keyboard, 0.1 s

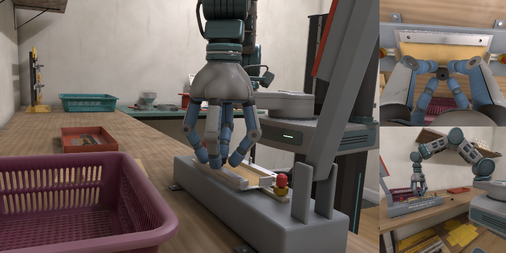R 56 131 536, 0 100 0, -31 0 -95, 32, tips 0 -26 157, 26 0 158, 0 25 158, -25 0 158. Camera 230, 1 15 99, 100 -3 0

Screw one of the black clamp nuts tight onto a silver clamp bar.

> q12
